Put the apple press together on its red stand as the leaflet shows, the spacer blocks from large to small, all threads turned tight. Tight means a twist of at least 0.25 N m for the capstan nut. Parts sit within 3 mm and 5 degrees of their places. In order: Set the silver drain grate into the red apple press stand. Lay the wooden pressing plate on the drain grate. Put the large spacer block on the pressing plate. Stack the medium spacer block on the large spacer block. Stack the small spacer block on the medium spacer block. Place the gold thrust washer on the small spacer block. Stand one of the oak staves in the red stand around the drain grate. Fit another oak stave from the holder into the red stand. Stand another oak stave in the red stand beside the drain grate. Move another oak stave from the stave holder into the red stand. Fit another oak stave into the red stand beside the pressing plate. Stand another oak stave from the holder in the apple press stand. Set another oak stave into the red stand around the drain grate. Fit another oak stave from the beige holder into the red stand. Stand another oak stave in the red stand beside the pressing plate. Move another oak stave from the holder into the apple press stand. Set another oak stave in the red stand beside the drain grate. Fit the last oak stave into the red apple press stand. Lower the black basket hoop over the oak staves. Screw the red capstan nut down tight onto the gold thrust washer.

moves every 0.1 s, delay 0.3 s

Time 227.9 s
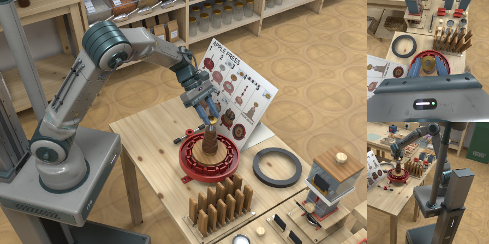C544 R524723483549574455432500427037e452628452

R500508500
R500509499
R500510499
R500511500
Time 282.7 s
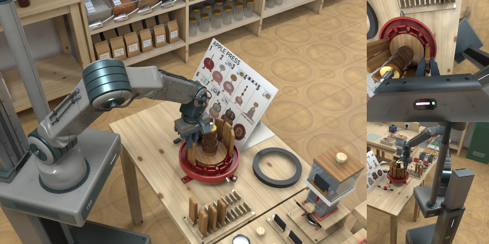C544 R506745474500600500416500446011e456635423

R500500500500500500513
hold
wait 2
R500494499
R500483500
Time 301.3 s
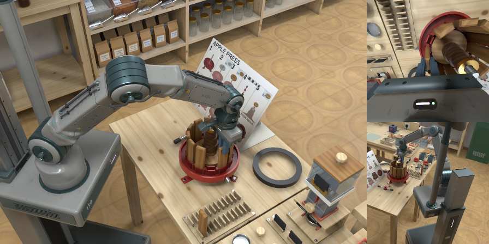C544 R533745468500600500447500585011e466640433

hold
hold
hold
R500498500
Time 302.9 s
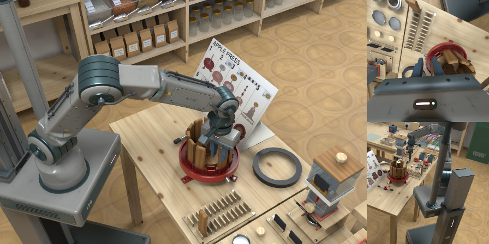C544 R526732446500600500410500543024e452633419

R488511466499465500500
R488512466500465500500
R488516464500465500500
R487521463500467500500
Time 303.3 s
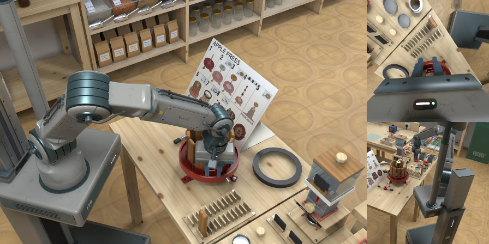C544 R521736433500600500400500500024e448634411

R489529467500476500500
R491536475500486500500
R495536487500494500500
R498531496
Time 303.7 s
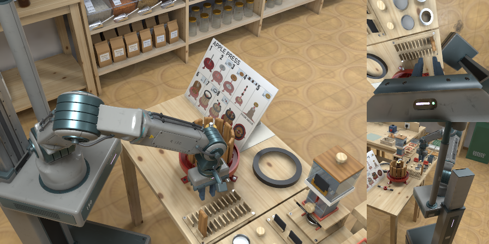C544 R516744418500600500411500454024e444639399

R500522500
R500515500499500500500
R500508500
hold
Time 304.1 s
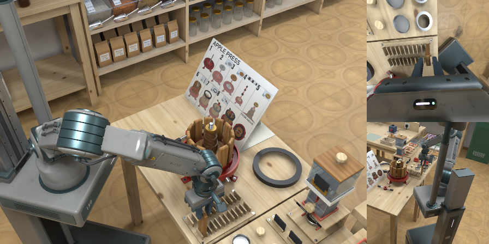C544 R514758413500600500416500446024e447645392

hold
hold
R500499500500500500476
hold
hold
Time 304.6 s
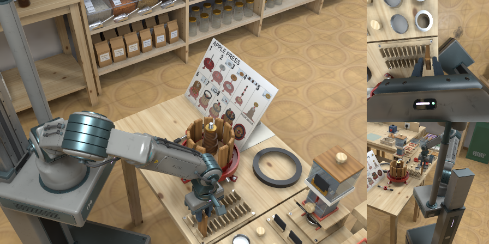C544 R514761413500600500416500446024e449647392

hold
R500493500
R500481500e491494499
R501467503500502500500e486487504
R502457509500506500500
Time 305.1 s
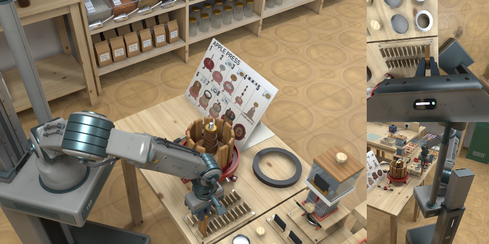C544 R514761413500600500416500446011e449647392

R503458518500515500500
R504469526500526500500
R505481528501534500500
R505488527501537500500
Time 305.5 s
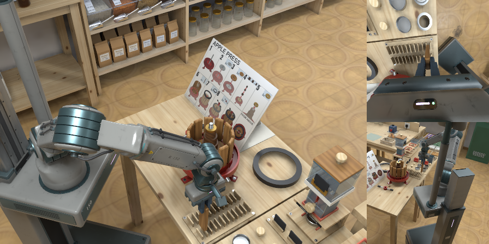C544 R515746416500600500412500452011e443639397

R505491525500537500500
R505492524500537500500
R505492524500537500500
R504493524500537500500
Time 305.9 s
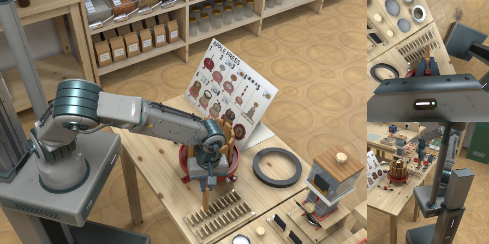C544 R517739426500600500400500491011e444634406

R504493525500537500500
R504494525501537500500e505496519
R505494525501537500500e505496518
R505495524500537500500e505497519
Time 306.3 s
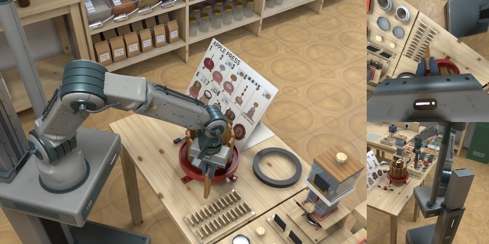C544 R518736436500600500410500544011e446630416

R505494526500537500500e505497521
R504495528500538500500e505498521
R505496532500534500500
R507499537500526500500
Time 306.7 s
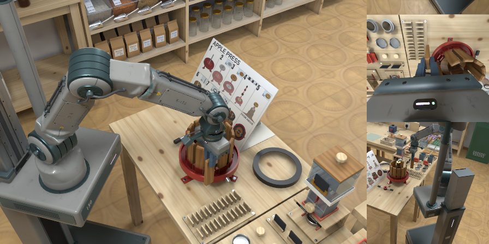C544 R520733446500600500445500583011e448629425

R506505533500516500500
R504513520501507500500
R502513508501502500500
R500507501
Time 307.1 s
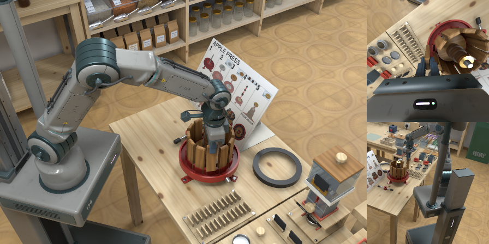C544 R523732462500600500492500600011e452629435

hold
hold
hold
R500507499
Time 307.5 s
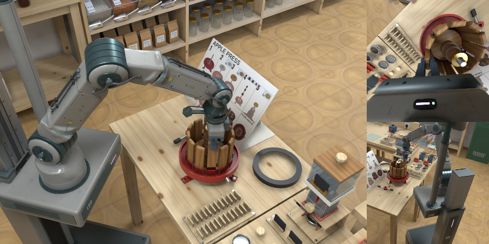C544 R524736465500600500495500600011e454631436

R500513499
R500516499
R500515500
R499514500
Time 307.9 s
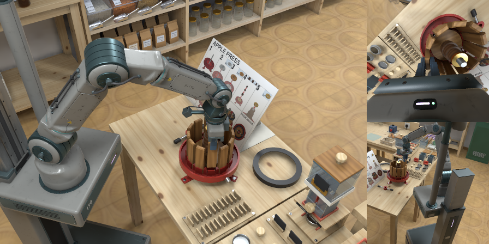C544 R523738465500600500495500600011e456631436

R500512500
R500506500
R500502500
hold
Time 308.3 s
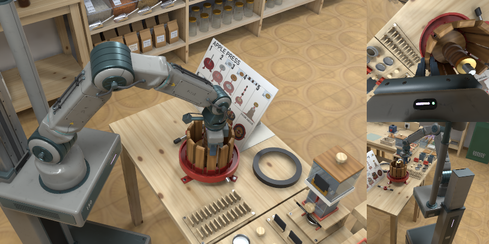C544 R523743465500600500495500600011e458633436

hold
R500500500500501500532
hold
hold
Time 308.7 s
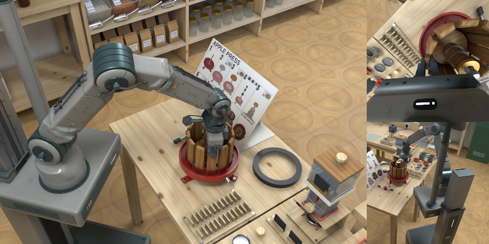C544 R523745465500600500495500600011e459634436

hold
R500494500
R500483500
R504476500500499500500
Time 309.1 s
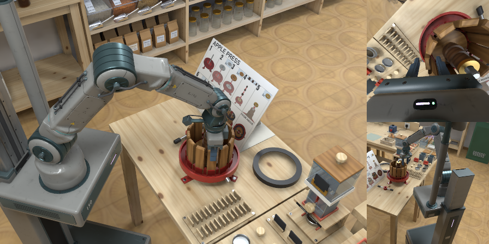C544 R523745465500600500496500600043e459634436

R512475502
R526481505500493500500
R541489508500483500500
R547496508500473500500
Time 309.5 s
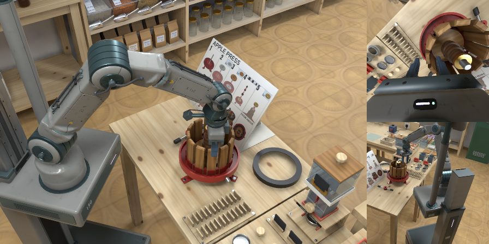C544 R526737465500600500495500600043e456632436

R543501506500468500500
R536503506500466500500e529530495
R533505506500465499500e527530496
R532509505500465499500
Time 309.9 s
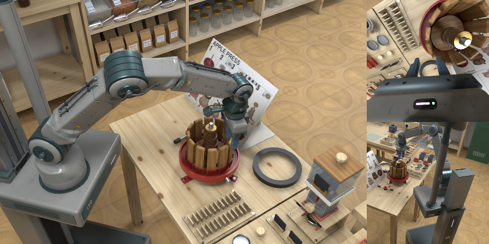C544 R543734468499600500462499593043e468642436

R530513505500465499500
R528516505500465499500
R526519505500465499500
R523523504500465500500
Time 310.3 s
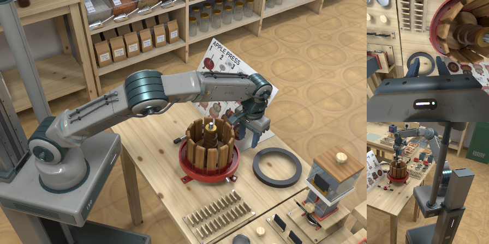C544 R556738471500600500422500563043e479655435

R519526503500464500500
R516529502500464499500
R513530501500465499500
R510533502500465499500
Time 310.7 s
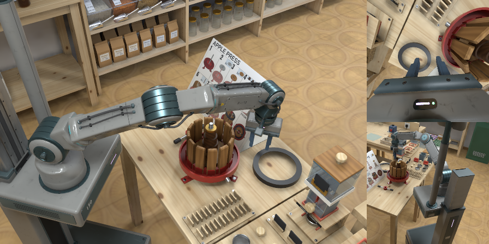C544 R565745472499600500403499523043e485665437

R508538502500465499500
R506542501500470499500e509531498
R504543500500478500500
R502538500500487500500
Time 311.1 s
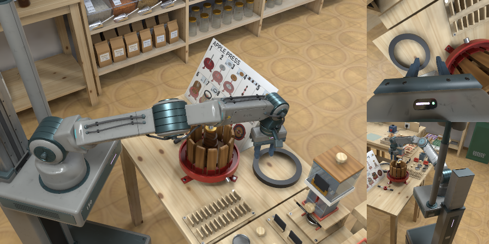C544 R570761473500600500406500466043e492681439

R501528501
R500517500
R500507499
R500502499500500500500
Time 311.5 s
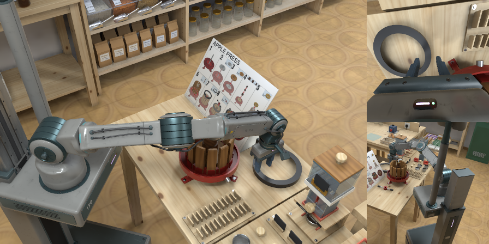C544 R571775474500600500415500447043e494690440

hold
hold
R499507501
R499515501
R499520500
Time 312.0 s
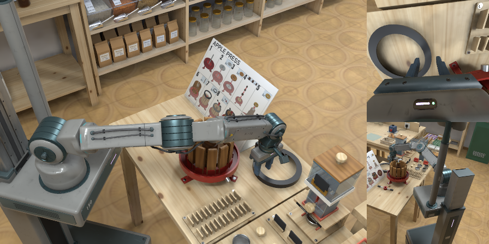C544 R571779473500600500415500447043e495693440

R501518500
R500515500
R500511500
R500506500
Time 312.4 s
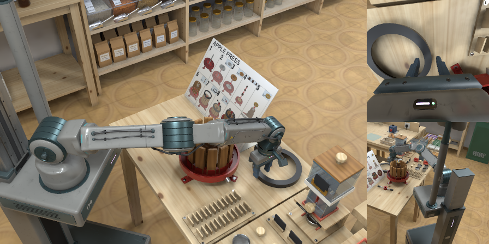C544 R571785473500600500415500447043e495697441

hold
hold
hold
R500500500500500500460
